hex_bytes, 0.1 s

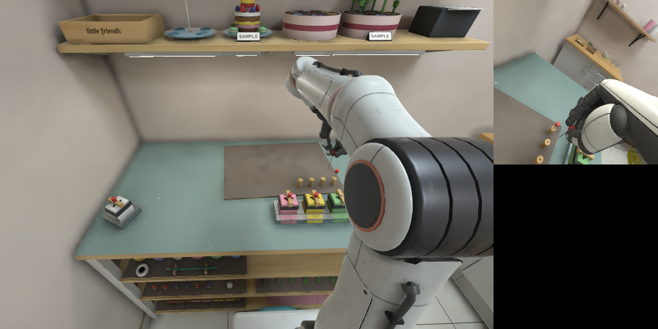R 297 428 561, 6 100 2, 100 -6 3, 2, tips 21 54 176, 34 77 178, 9 77 178, -14 59 83, -31 58 75. Base. Camera 621, 0 66 75, 100 0 0

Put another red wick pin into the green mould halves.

6F48247D1800800800FF5800800800800800800800800800800800800800800800800800800
